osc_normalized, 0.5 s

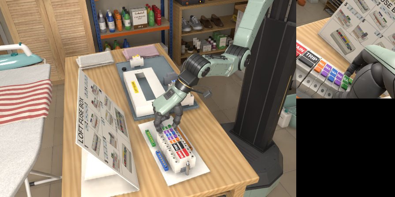R 736 83 78, 0 -1 -100, 95 -30 1, 22, tips 20 28 148, 20 85 149, 8 54 76, -14 52 68. Base. Camera 1196 627 735, -46 -66 -59, -80 60 -5

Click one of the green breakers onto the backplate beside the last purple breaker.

[-0.001, -0.004, 0.032, 0.000, 0.000, 0.000, 0.88, 0.000, 0.000, 0.000, 0.000, 0.000, 0.000, 0.000, 0.000, 0.000, 0.000, 0.000, 0.000, 0.000, 0.000, 0.000]
